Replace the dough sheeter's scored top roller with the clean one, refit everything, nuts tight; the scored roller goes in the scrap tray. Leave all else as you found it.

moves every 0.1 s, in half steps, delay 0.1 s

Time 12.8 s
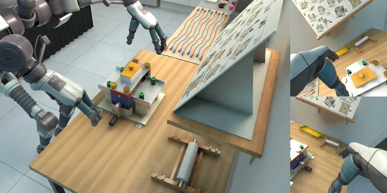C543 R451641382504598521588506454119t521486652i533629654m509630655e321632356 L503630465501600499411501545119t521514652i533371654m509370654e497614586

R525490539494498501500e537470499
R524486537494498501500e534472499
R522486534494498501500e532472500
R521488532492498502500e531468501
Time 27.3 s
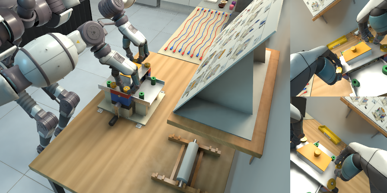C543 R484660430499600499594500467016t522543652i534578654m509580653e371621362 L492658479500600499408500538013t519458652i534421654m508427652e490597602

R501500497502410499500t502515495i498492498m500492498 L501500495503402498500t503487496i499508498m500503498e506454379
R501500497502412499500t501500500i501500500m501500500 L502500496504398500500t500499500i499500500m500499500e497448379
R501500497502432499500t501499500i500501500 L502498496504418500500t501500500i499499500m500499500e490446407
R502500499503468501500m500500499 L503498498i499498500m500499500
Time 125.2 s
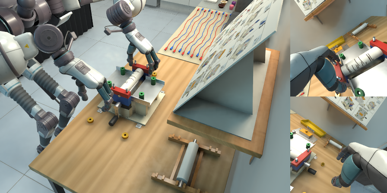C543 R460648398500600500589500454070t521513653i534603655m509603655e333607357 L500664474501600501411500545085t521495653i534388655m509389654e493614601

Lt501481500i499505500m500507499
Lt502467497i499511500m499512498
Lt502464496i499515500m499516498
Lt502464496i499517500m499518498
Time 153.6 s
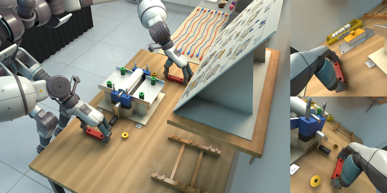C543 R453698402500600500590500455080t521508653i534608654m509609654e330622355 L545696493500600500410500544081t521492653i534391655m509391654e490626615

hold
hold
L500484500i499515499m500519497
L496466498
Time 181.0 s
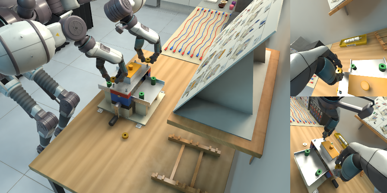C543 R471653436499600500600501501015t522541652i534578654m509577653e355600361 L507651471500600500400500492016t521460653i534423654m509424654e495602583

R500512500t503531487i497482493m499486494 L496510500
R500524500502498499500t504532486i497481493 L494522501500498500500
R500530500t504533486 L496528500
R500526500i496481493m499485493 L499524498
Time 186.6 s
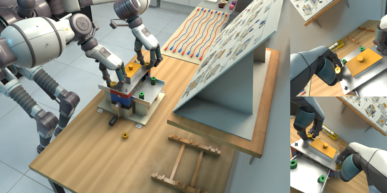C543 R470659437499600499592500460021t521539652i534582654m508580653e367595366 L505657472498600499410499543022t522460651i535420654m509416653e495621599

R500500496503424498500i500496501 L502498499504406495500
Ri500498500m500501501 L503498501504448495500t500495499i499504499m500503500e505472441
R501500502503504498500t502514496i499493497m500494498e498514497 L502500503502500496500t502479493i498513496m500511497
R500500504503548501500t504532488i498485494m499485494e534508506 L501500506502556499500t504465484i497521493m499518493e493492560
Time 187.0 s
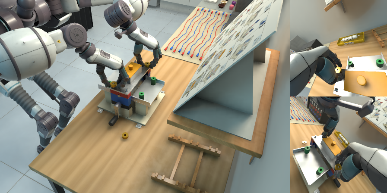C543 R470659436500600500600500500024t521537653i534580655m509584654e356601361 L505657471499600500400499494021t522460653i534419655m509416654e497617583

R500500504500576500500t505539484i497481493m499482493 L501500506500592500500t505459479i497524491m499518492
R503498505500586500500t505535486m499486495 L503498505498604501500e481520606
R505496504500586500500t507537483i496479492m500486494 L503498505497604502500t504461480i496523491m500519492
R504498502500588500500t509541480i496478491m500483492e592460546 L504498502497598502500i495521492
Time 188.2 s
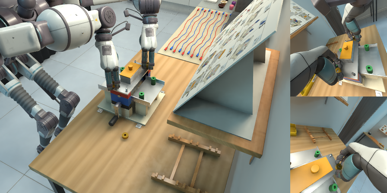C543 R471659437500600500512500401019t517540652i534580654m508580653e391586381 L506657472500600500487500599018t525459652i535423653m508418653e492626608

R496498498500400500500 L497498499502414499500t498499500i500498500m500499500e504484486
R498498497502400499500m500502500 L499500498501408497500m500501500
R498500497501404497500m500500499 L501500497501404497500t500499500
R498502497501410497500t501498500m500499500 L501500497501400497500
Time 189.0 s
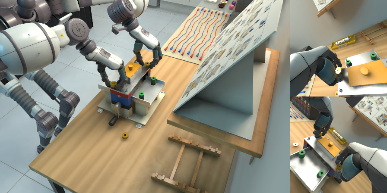C543 R470659437499600499598501480023t520538653i533581654m508582654e360599363 L506657471498600499402499517025t522463653i534418654m509417654e496618590

Ri500499500m500495500 Lt505458481i497522493m499518492
Rt501512497i499493498m500496498 Lt506460481i497522492m499518492
Rt503529490i498484495m499489495 Lt506460481i497523492m499518492
Rt505538484i497480492m499484492
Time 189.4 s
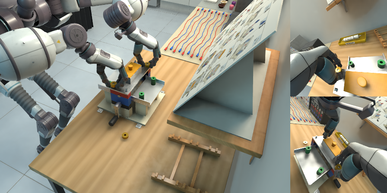C543 R470659436501600500600499502018t521540653i533579655m509578654e355602361 L505657471500600500400500491015t524456651i534420654m508421652e497616581

R500500500501526502500t504529489i498485495m499487495e515500503 L502498503501530502500
R501500502501560502500t503522492i498488496m500490496 L502500503499570503500t503462481
R502500503500582500500 L503500505498598501500t502464483i496520493m501516493e484520604
R503500505498584501500t502523492i497487496 L503500505498606501500t501467484i496519493m501515494e480520604
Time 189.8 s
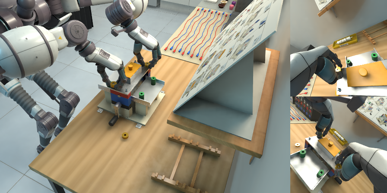C543 R470659437500600501597500476016t522542652i534578654m509578654e358601362 L505657471499600501402499521013t524455651i535421654m507421653e497617588

R502500503498584501500t503525491 L503500501498604501500t501468486i496518494m500514495e478514594
R501500502498588501500t503523492i498487496 L503500501497598502500t500470487i497517494m500513494
R501500502498594501500t502520493i498489496m499491496e598464554 L502500499497592502500t500473489i497515495m500512495e485522550
R503500501499598503500t501509497i499495498m500496498 L502500499498590504500t500488496i499507498m501505498
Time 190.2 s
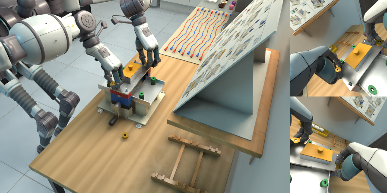C543 R470659437501600501566500425016t522542652i534578655m509578654e373594368 L506657472501600501439499579014t523456652i534421654m507421653e493620605

R503500501499602503500t499500500i499500500m501500500e597462566 L501500497498588504500t501500500i500499500m501500500
R501500502499584503500t500499500i500501500m500501500e572448564 L500500496497570502500t501500500
Rm500501500 Lt501499499i500499500m500499500
R497500499497492502500t501500500i500501500 L496500498500492500500t500498499i500498500m500499500
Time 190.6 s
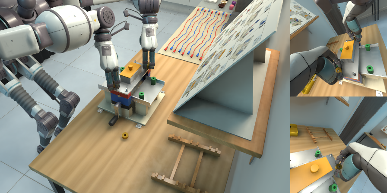C543 R471659437501600501514501401019t521540653i534579655m509580654e391587380 L506657472500600500485500599018t524459653i534421654m508420653e492625608

R496500498498442501500t500498500i499501500m500501500e455504471 L496500498501452502500t500499499i500497500m500498500
R496498498500410500500t500497500i499503500m500503500e424528445 L496500498500424500500t500500499i500498500m500497500
R496498498500398500500i500502500 L496500498502410499500i499500500e505486485
R498500497500398500500 L496498498501406497500t501499499i500502500m500499500
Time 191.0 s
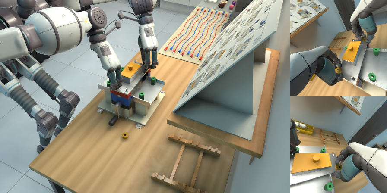C543 R471659437500600500550500413025t521537653i533582655m509583654e384587376 L506657472500600500455500589022t523460652i534418654m508417653e492623609

R498500497500404500500t500498500i500499500e401540444 L501500497501402497500m500501500e515476443
R498500497501412497500t500498501m500501501 L501498497501398497500t499503501i500498501m501498501
R499498498502414496500t500502501i500496500m500498501e414540460 L499500498502394496500t497503502i500501501e522466406
R498500497503412498500t500504500i500495500m500496500 L499500498502390496500t499497500i499503499m501503499
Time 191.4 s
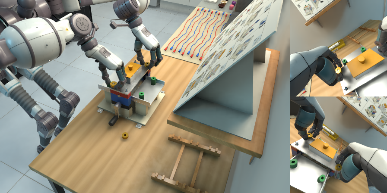C543 R470659437500600499592500461027t521535653i534582655m509584654e366595366 L505657472499600499409499541024t523461652i534418655m508415654e495619599

R500500496502426499500i500495500m500495500 L501500497502410496500t501477493i498514496m500513496e513472402
Rt500501500i500499500m500499500 Lt505462483i497521492m499520492
R501500502502508499500t501514496i499492497m500494497e502514496 L502498503503508498500t505462481i497522492m499520491e498478504
R500498504502552499500t503529489i497485494m499488494e535504508 L501498506502560499500t506461481i496522492m499521491
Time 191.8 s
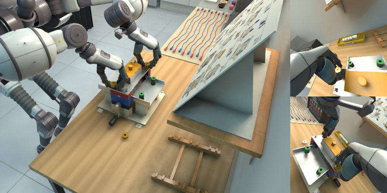C543 R470659436500600499600500500021t521538653i534580655m509580654e356602361 L505658471499600500400499495015t521456651i534422654m509419653e497615583

R500500504502578499500t505537485i497480493m499484493 L500498504500592500500m499520492
R502498503500584500500t506535485 L502498503498604501500e481526603
R502498503500586500500t507537483i497478492m499484493 L502500503497604502500
R502498503500590500500t506535485i496480493m500486494e594462547 L501500502497598502500t506464482i497521492m500517492
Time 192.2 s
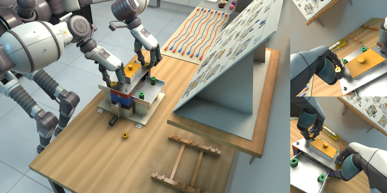C543 R470660437500600501587500451016t520542652i535578654m508577653e365601364 L505657472500600502416499554014t522456651i533422654m508421653e495616597

R504498502498594501500t505530488i496483494m500488495e598456554 L501500502497592502500t505467485i497519493m500516493
R503498501499598503500t501514496i498493498m500494498e597448564 L500500500497590502500t502484494i499509497m500508497
R503498501499600503500t499500500i500501500m499500500e592450567 L501498497498588504500t501500500i499500500m500501500
R503498501497586502500t499499500m500501500e572442564 L501498497499572503500t500501500i500499500m501500500
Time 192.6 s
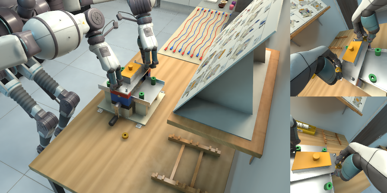C543 R471660437501600501538501408016t521542652i535578654m508578653e383593373 L506657472501600501465500594015t521457651i534422654m507421653e492622609

R500498500497548502500i500501500 L498498497498538501500m500499500
R497498499498498501500t500500499i500501500m501501500 L496500498500498500500t500499499i500499500
R496498498498446501500t500499500i500502500m500501500e456500472 L495500499500454500500i500498500m500498500
R496498498498412501500t500497500i500503500m500503500e430522451 L496498498502426499500t501499499i500498500m500498500
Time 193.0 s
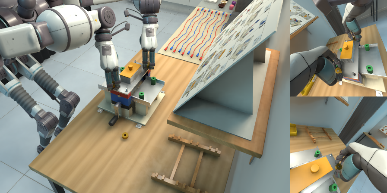C543 R471659437500600500517500402020t520539652i535581655m508580653e391586381 L506657472500600500483500599020t521461652i533421654m507419653e492625608

R496498498500400500500 L497498499502412499500i500499500e504482486
R498500497502400499500i500501500m500501500 L499498498501408497500
R500500496502404499500 L501502497501402497500i500501500
R499500498501410497500t501498500i499499500e408542454 L502500499502398496500e520470426
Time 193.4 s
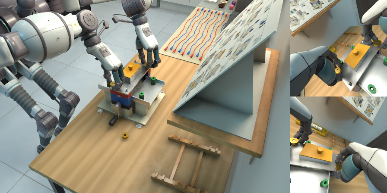C543 R470659437499600500570500428026t520537653i535583655m508582653e375592370 L505657472499600500436499577021t522460651i533419654m507417654e493621606

R499498498501414497500t501502501i498496500m501499501 L502500499502394496500t500503503i500501501m502498501
R498498497502412499500t501503501i499494500m501497501 L502498499502392496500t500502502i500498500e518468392
R500500496502424499500m501500501 L502500499502406496500t500500502i500499500
Rt501506498i499497499m500497499 L502498499504448495500t501489497i499508498m500506498e505472441
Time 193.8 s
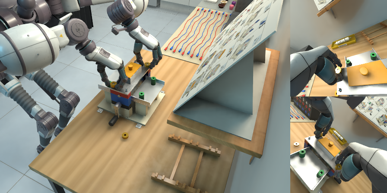C543 R470659436499600499599500489022t521538653i534579655m509581655e359600362 L505657471498600499400498507025t521462653i534417655m509415654e496616590

R501500502503502498500t502519493i498490496m499492496 L501500502502500496500t503472489i498517495m499515494e497476499
R500500504502546499500t504531487i497484494m499486493e522478510 L501498506502552499500t505458479i497525492m499522491e487490554
R500500504502572499500t504531487 L501498506500588500500t505459479i497523491
R503498505500584500500t506539482i497479492m499484493e569458531 L501498506498602501500i496524492m499521492e479526600
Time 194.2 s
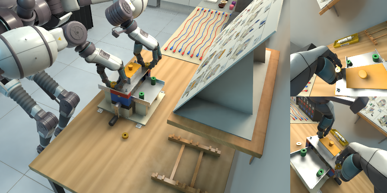C543 R470660436500600500598500480017t520541652i534579654m508578653e358601362 L505658471499600501401499517015t522456652i535422654m509418653e496613587

R503498505500584500500t507541480i497477491m499483492 L503498505498604501500
R502498503498588501500t508542480i496475491m500481492e592456546 L502498503497600502500t504462481i496522492m499520492
R504498502499592503500t508540481i496477491m500483493 L504498502497594502500t504466484i496520493m499518493
R505498501499596503500t505523492i497487496m500491497e602462561 L503498501497588502500t502480493i498510497m500510497e492524537
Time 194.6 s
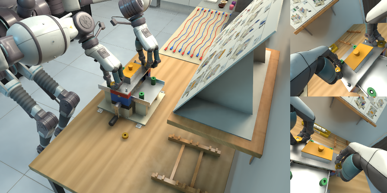C543 R470660437501600501570500428014t518542652i535578654m508576652e372594368 L505658472500600501436499577013t523455652i535426654m508419654e493618604

R504498502499598503500t501502500i499499500m499500500 L504498500497584502500t499499500i500498501m500501500
R503498501498592501500t501500500i499501500m500501500e586468564 L504498500497578502500t499501500i500496501m501500500
R503500501498558504500t501500500i499501500 L503498498499548503500i500496500m501499499
R500500500498514504500t501500499i500501499m500501499e516480519 L502498499499510503500t499500499i500497500
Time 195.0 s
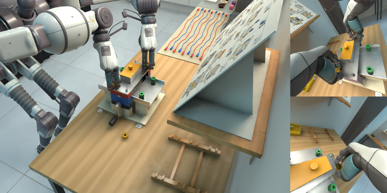C543 R471659437501600500513500401018t517540652i535579654m507577653e390588379 L506658472501600500487500599018t524459653i534423655m508418654e492623609

R499498498498462501500t501500499i500502499 L499498498500466500500i500498500m500498500
R497496499500424500500t501499500i500503500m500502500e435504459 L499498498502436499500t498501499i500497500m500497500
R496498498500404500500i500502500m500502500 L499498498502418499500i500497500e504498491
R496498498500398500500t500499499i500500501e400528440 L498500497501412497500t498502500e511514471
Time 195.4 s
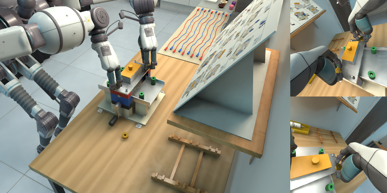C543 R471659437500600500542500409022t519538652i535582654m507580652e386587377 L506657472500600501461499592022t523460652i534419654m509415653e492622609

R499502498500402500500t500500499i500499500 L499502498501406497500t499503500m500500501
R502500499501408497500t500499500e406540450 L501498497501400497500t500503501
R499500498503414498500t503498502i499499500m502503502 L499500498502396499500t500503502i499502500m500500501
R498498497503416498500t503500502i499497501m502505503 L499500498503396498500t500499501i499504500m500503500
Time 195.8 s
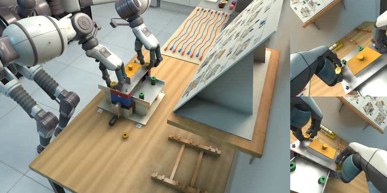C543 R471659437499600499586500448022t519538651i535581654m507581652e368593367 L506657472499600500417499556026t522463652i534418654m509415654e494622601

R498502497502416499500i499496501m501504502e432542470 L501500497505398497500i499504500m500505500e518480392
R501502497502440499500t501503500i499498500m500499500 L502502499505428497500t500497500i500499500m500505500
R502500499t502521493i498490496m499489496 L501502502505466497500m500505500
R501498502503494498500t504537484i497481492m499481492 Lt500493499i499505499m500503499
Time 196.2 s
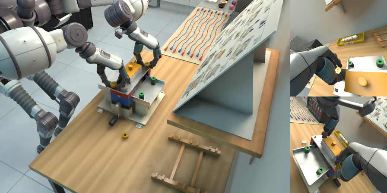C543 R470659436500600499600500499024t521538653i534580655m509585655e356600361 L506657471499600499400499494022t522462653i534420655m509418655e498619583

Rt506543479i497477491m499480491 L499498503t502479493i498514497m499509496
R502496499502500499500i497479492m500483493 Lt504466485i497521493m499515492
R503496501500514500500t507542479i496479492m500482492 L500500500500516500500t505463482i497523491m499516492
R503498501500546500500t506540481m499482493e531492510 L501500502498554501500t505465484i496523492m500516493e492504558
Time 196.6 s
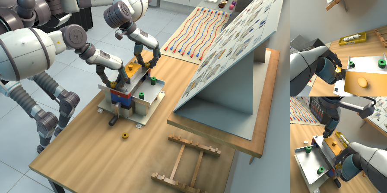C543 R470660436500600500600500502014t521543652i535576653m508578652e355601361 L505658471500600500400500491016t521457652i534420655m508422653e498619581

R502498503500574500500t505537483i495482493m499484493 L501498502498590501500t503472489i496518494m500513495
R504498502500586500500t505532486i496483494m499486494 L501498502498606501500t503473489e481520603
R504498502500586500500t504527490i497486496m500489496e579458537 L501500502499606503500m500512495e477510599
R503498501500590500500t503524491i498488496m500491496 L500500500498602504500t502475490i497517495m500510496
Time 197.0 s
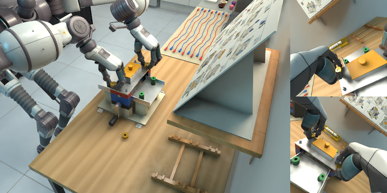C543 R470660437501600500589500454014t522542652i534577654m508578653e363598364 L506658472501600501413500549014t522457652i534421654m508423653e496621595

R503498501501596502500t503522492i497489496m501492497e601456555 L499500498498598504500t501478492i497516496m500509497e485516562
R503500501499600503500t501512496i498493498m500495498 L499500498495592503500t501488496i499509498m500505498
R502500499499602503500t500501500i500499500m500499500e602474563 L498500497497588502500t501499500i500501500m500501500
R500500500499594503500t500500499i501500500m499500500e586466564 L498500497497580502500t501500500i500499500m501500500
